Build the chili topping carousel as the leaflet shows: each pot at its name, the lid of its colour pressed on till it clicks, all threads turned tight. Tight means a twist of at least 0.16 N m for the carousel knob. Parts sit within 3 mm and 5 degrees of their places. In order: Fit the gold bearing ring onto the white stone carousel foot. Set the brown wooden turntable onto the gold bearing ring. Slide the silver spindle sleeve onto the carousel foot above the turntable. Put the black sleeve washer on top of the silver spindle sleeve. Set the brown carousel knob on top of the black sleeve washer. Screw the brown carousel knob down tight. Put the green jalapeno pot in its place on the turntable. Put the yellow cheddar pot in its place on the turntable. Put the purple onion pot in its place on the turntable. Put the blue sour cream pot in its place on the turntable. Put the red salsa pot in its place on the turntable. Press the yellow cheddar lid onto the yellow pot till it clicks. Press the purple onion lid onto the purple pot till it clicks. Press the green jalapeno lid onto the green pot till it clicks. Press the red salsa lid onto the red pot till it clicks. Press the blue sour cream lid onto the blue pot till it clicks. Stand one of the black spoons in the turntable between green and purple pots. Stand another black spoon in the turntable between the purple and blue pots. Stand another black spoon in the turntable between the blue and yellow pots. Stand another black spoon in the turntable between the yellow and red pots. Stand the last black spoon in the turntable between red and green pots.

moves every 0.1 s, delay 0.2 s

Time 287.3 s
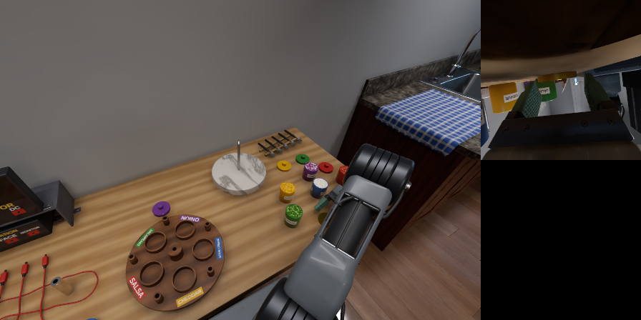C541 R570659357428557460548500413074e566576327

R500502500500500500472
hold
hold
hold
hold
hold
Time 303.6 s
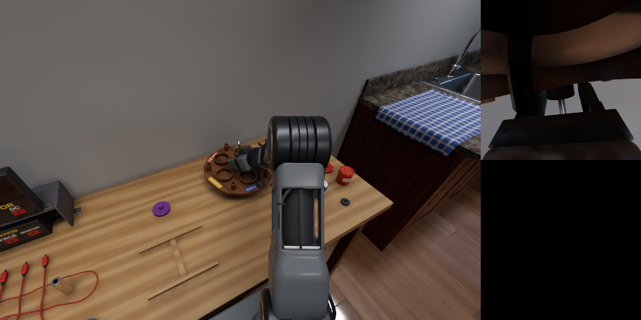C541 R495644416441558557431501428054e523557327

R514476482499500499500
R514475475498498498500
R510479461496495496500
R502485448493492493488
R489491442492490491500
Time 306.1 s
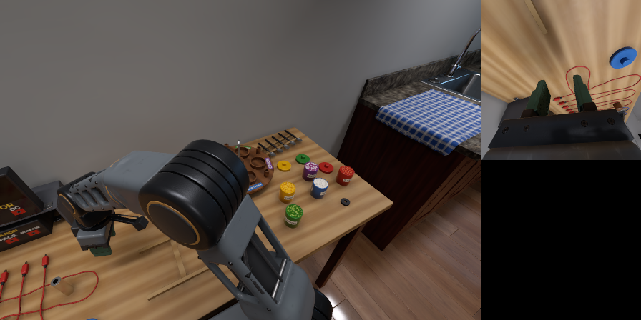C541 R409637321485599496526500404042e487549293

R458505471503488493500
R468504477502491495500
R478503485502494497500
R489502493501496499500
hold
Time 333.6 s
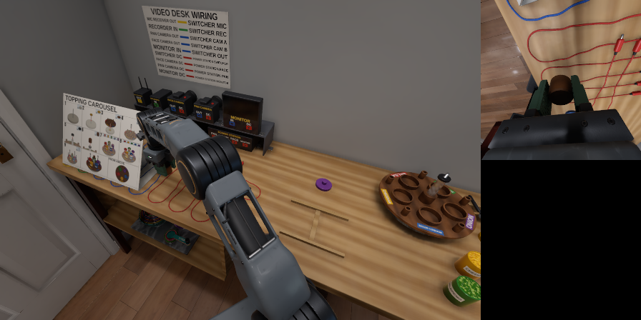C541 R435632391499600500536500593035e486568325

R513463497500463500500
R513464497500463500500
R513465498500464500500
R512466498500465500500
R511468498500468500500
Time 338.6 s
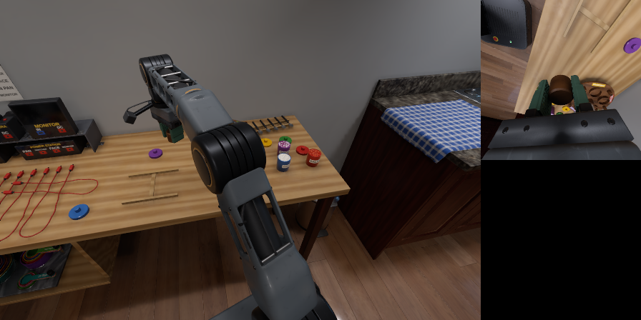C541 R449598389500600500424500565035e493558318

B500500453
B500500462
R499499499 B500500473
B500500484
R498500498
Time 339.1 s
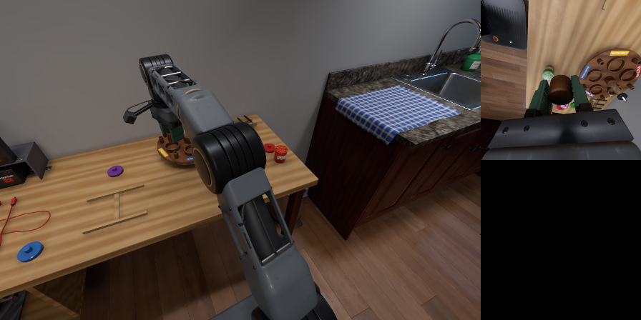C541 R449598389500600500424500565035e494558319

hold
R500500500
hold
hold
hold
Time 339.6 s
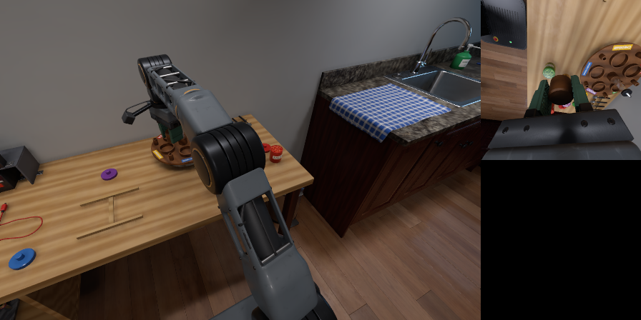C541 R448598389500600500424500564035e494558319

B501500500
B508500499
B519500497
B532500495
B543500494
B553500493
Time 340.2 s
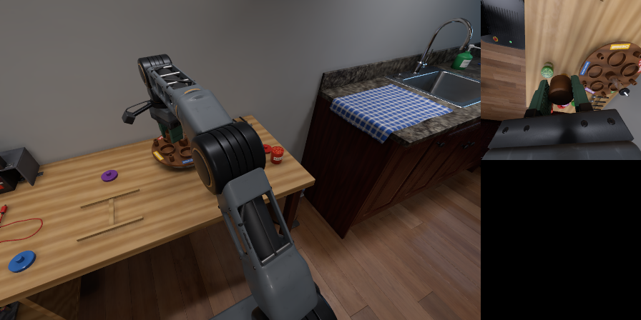C541 R448597389500600500424500564035e494558320

B559499492
B563499491
B564499492
B562499493
B557499493
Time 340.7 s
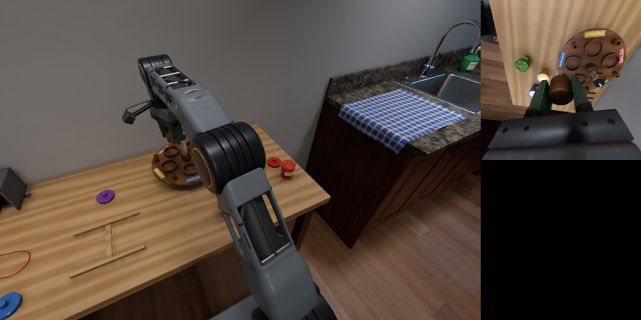C541 R448598389500600500424500565035e494558319

B549500495
B540500497
B528500497
B515500498
hold
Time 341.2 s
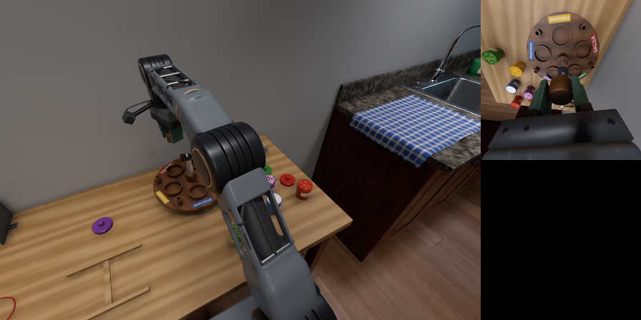C541 R448598389500600500424500565035e495558319

hold
hold
hold
R502503499500495500500
R504505498500488500500
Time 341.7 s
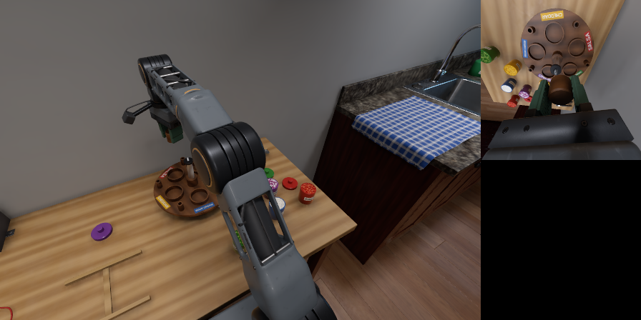C541 R448598389500600500424500565035e494558319

R507509498500481500500
R509513497500475500500
R510515495500470500500
R510516495500468500500
R510516496500470501500
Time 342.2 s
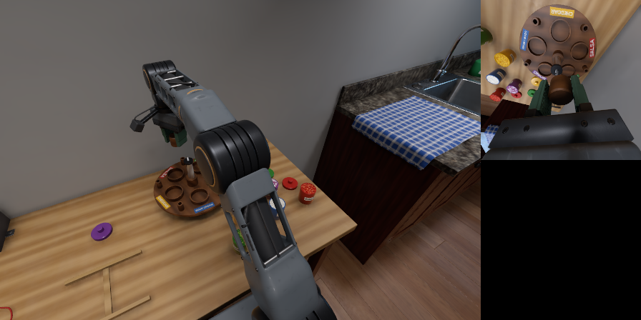C541 R451602388500600500409500542035e496556317

R510514497500473501500
R508510497500479500500
R505507498500486500500
R502504499500493500500
hold
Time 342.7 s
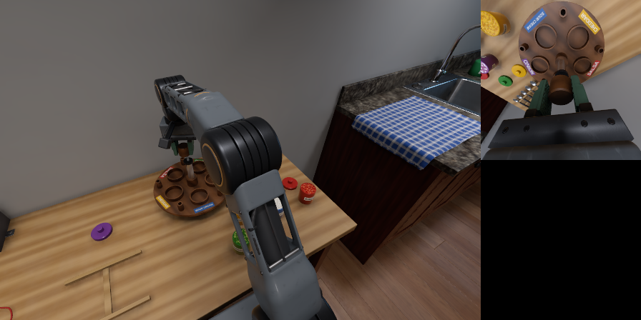C541 R456609386500600500400500491035e499553314

hold
R499503506
R499507511
R499510512
R499510509
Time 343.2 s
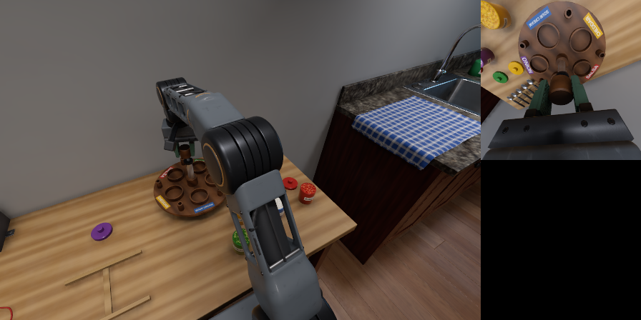C541 R456611386500600500401500485035e499553315

R499510505
R500511502
R500510500
R500509500
hold
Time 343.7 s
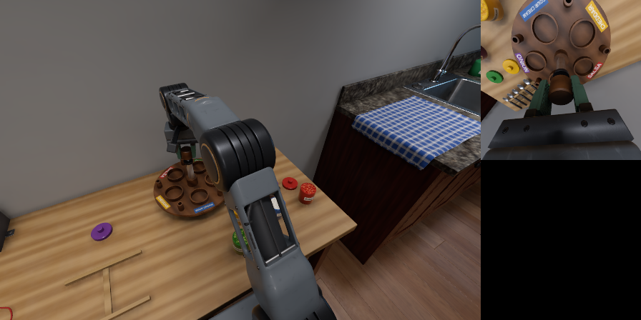C541 R456617390500600500401500485035e498556318

hold
hold
R501501500500522500500
R501501500500545500500
R501501500500554500500
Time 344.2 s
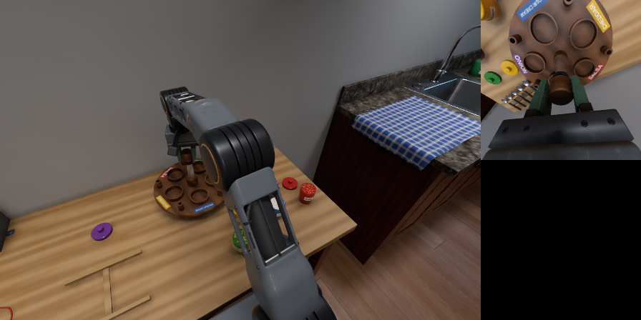C541 R456619391500600500401500485035e498556319

R501501500500554500500
R501501500500555500500
R500501500500555499500
R500501500499555499500
R500501500499555500500
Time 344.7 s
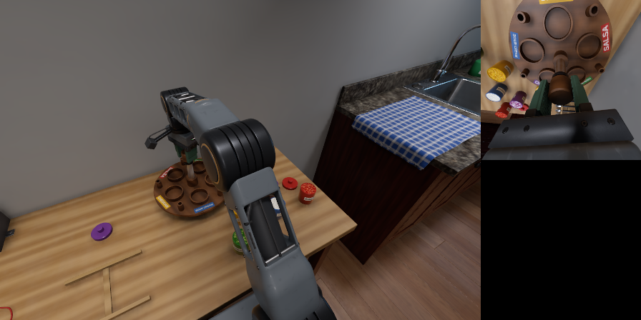C541 R456619391500600500429499570035e498556319

R500501500499555500500
R500501500499555500500
R500501500499554500500
R500501500499554500500
R500501500499555500500
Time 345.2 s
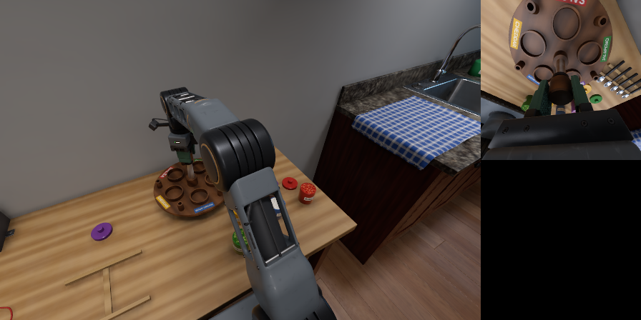C541 R456619390500600501523499597035e498556319

R500501500499555500500
R501501500499554500500
R501501500499554500500
R501501500500555500500
R501501500500555500500
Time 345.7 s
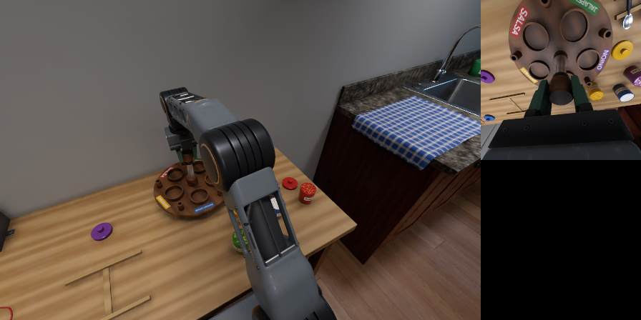C541 R456619390500600501595500532035e498556319

R501501500500554500500
R501501500500555500500
R501501500500555500500
R501501500500554500500
R501501500500554500500
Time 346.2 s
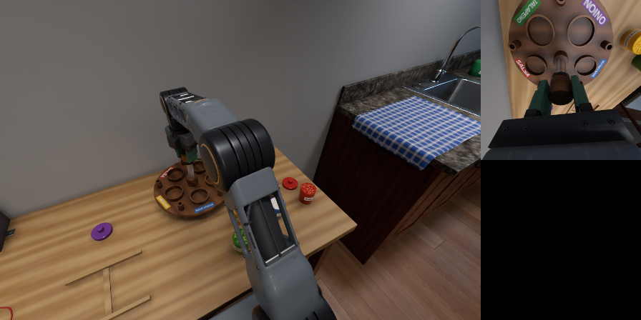C541 R456619390500600500577500436035e498556318

R501501500500554500500
R501501500500555500500
R501501500500555500500
R501501500500555500500
R501501500500550500500
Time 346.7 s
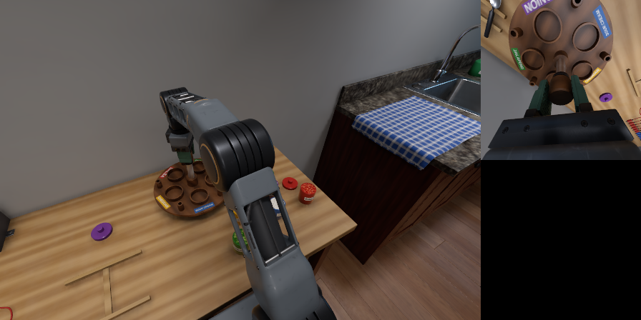C541 R456619390500600500486500401035e498556319

R501501500500531500500
R501501500500512500500
hold
hold
R501501500499499500510
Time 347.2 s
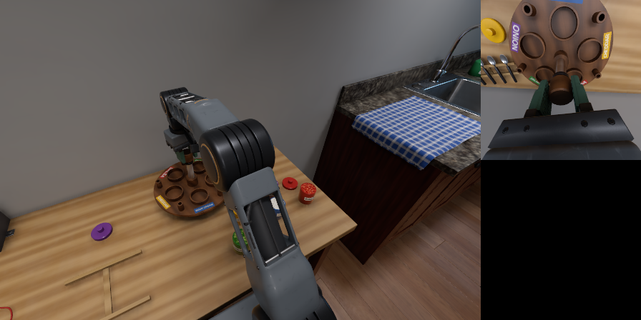C541 R456619391500600500426500433035e498556319

R501501500500499500509
hold
hold
hold
hold
R500500500500496500500
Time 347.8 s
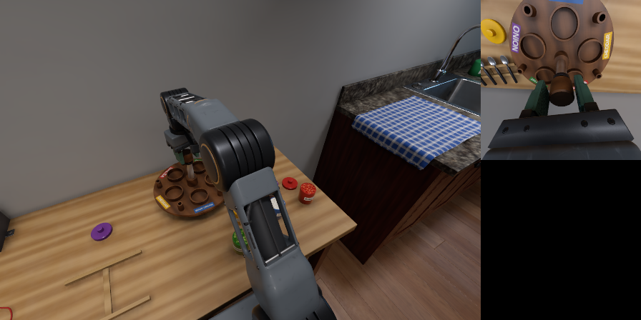C541 R456619390500600500426500433044e498556319

R500500500500477500500
R500500500500456500500
R500500500500446500500
R500500500500444500500
R500500500500445500500
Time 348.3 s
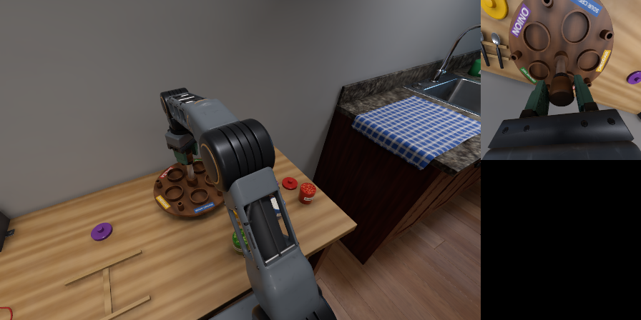C541 R456619390500600500462500407044e498556319

R500500500500445500500
R500500500500444500500
R500500500500444500500
R500500500500445500500
R500500500500444500500
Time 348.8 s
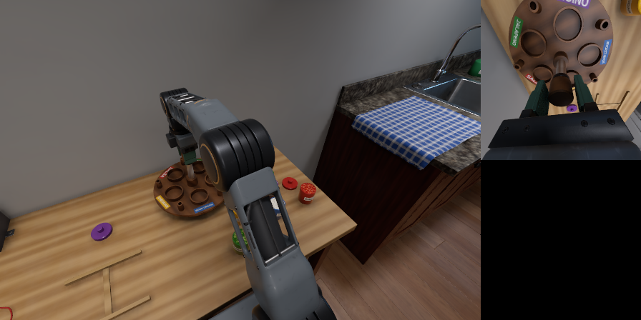C541 R456619390500600500561500421044e498556319

R500500500500444500500
R500499500500444500500
R500499500499444500500
R500500500499445500500
R500501500500445501500
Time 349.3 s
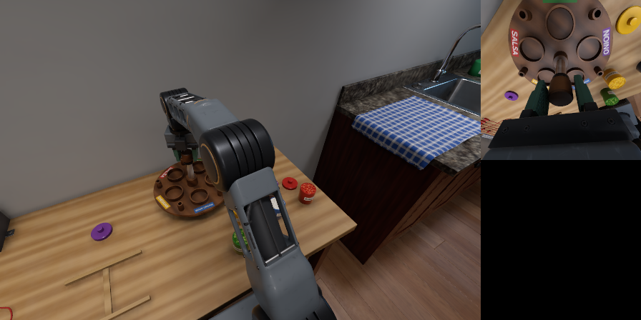C541 R456619390500600500599500513044e498556319

R501500500500444501500
R501500500500444500500
R500500500501444500500
R499500500501444500500
R500499500500445500500
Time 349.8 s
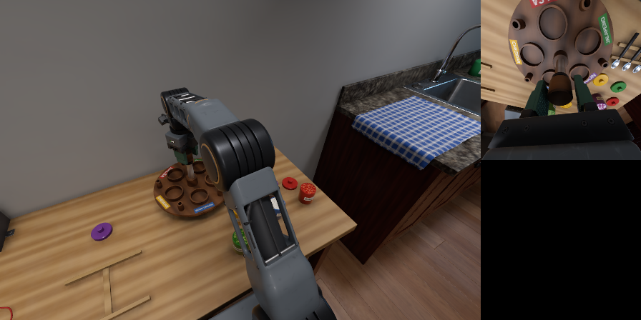C541 R456619390500600500539500592044e498556319

R500500500500445500500
R500500500500444500500
R500500500500444500500
R500500500500444500500
R500500500500445501500
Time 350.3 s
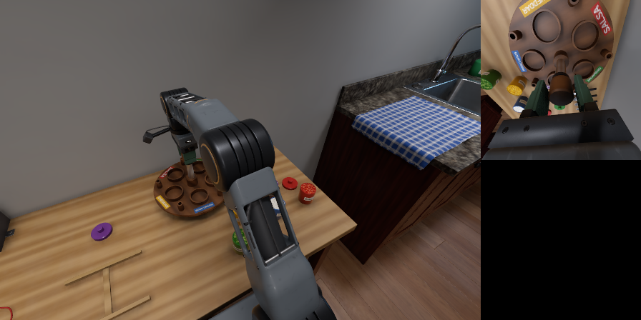C541 R456619390500600500440500580044e498556319

R500500500500444501500
R500500500500444500500
R500500500500448500482
R500500500500468500500
R501500500500488500500
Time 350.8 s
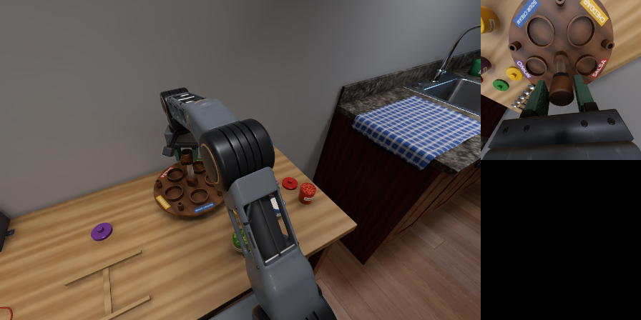C541 R456619390500600500401500489044e498556319

hold
R500500500
hold
hold
hold
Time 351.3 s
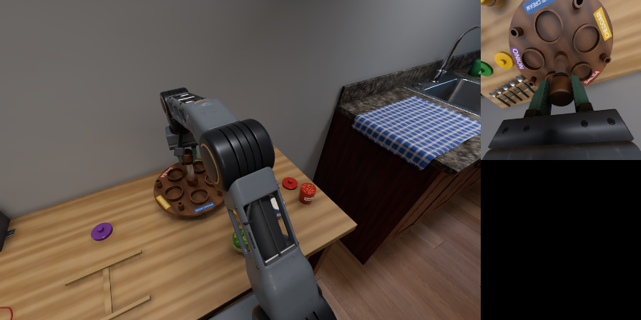C541 R456619390500600500405500470035e498556319

R501500500500524500500
R501500500500547500500
R501500500500555500500
R501500500500555500500
R501500500500556499500
R501500500500556499500
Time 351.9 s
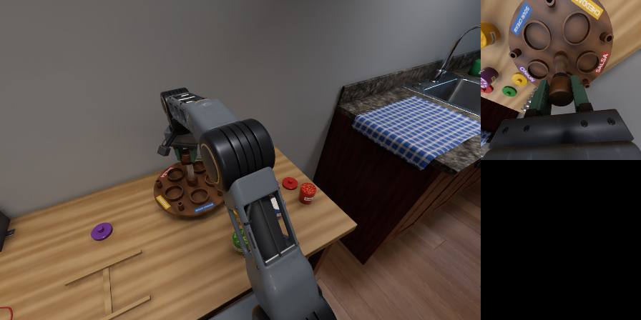C541 R456619390500600500403500523035e498556319

R501500500500556500500
R501500500499556499500
R501500500499556499500
R501500500500556500500
R501500500499556500500
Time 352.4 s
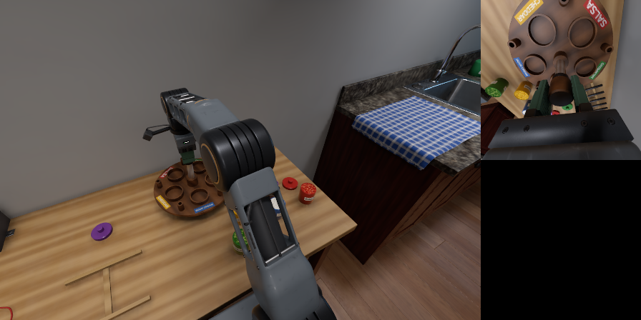C541 R456619390500600500471500596035e498556319

R501500500499555500500
R501500500499555500500
R501500500499556500500
R501500500499556500500
R501500500499556500500
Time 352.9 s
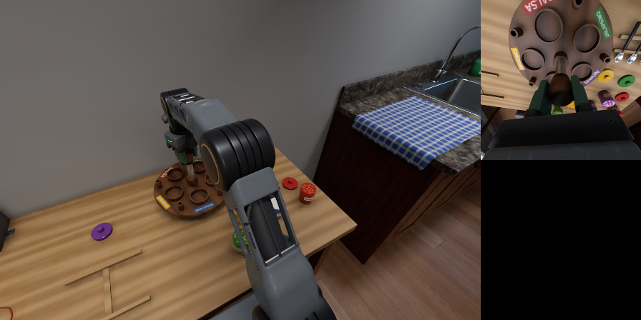C541 R456619390500600501568500574035e498556319

R501500500499556500500
R501500500499556500500
R501500500499556500500
R501500500499556500500
R501500500500555500500
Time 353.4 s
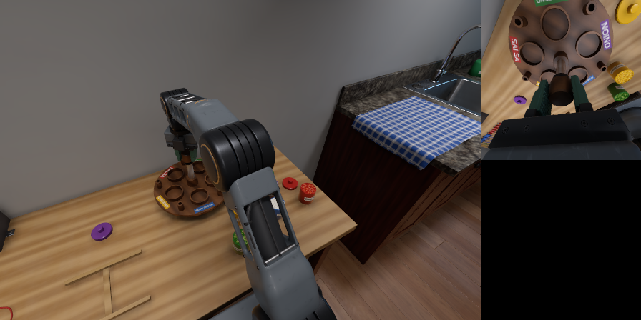C541 R456619391500600500598500478035e498556319

R501500500500555500500
R501500500500556500500
R501500500500556500500
R501500500499556500500
R501500500499556500500
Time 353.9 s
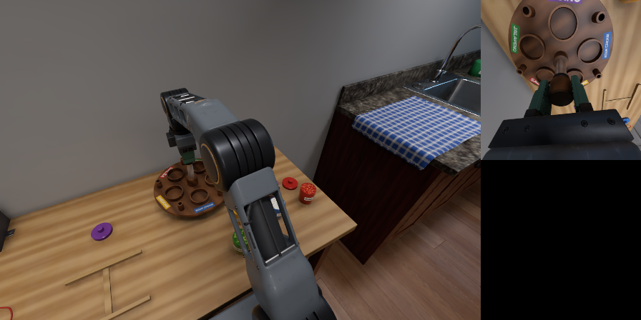C541 R456620390500600500530500405035e498556319

R501500500500555500500
R501500500499552500500
R501500500499533500500
hold
hold
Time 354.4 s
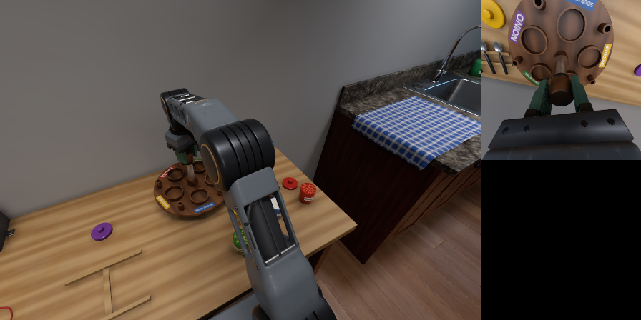C541 R456620390500600500435500424035e498556319

hold
R501500500500500500510
R501500500500500500509
hold
R500500500
R499500500499487500500
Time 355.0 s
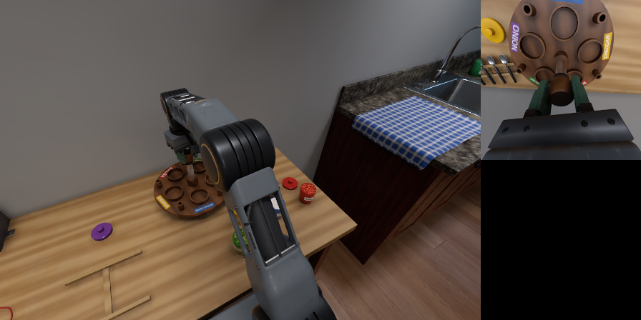C541 R456620390500600501427500432040e498556319

R500500500500465500500
R500500500500450500500
R500499500500445500500
R500500500500444500500
R500500500500444500500
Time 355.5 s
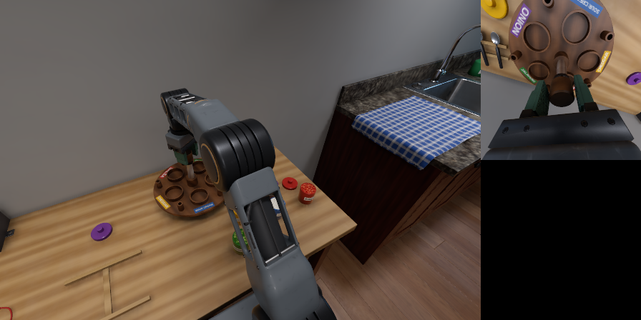C541 R456620390500600500463500407044e498556319

R500500500500444501500
R500500500500444501500
R500500500500445500500
R500500500500445500500
R500500500500444500500
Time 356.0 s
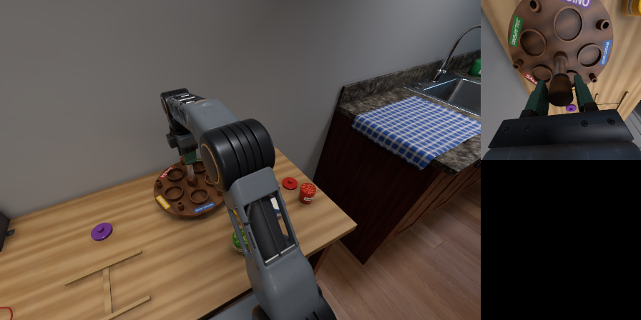C541 R456620390500600500562500422044e498556319

R500500500500445500500
R500500500500444500500
R500500500500444501500
R500500500500445501500
R500500500500445500500
